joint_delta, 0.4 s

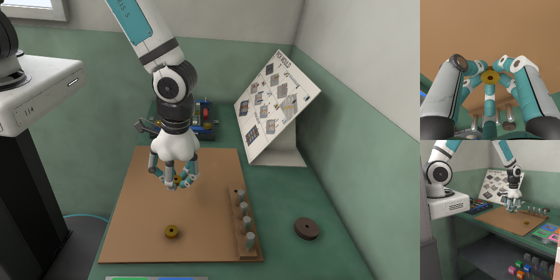R joints 10 28 119 0 33 -24, 510 -77 76, 0 0 -100, 97 24 0, 24, tips 0 -20 146, 19 -6 146, 12 16 146, -12 16 146, -18 -6 146. Torso joints 707. Base. Camera 601 -517 502, -3 83 -56, 99 9 8

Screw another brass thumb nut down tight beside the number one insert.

R441480507498512191485t500518489i474508483m483479483r517478482l526508483 B500500500
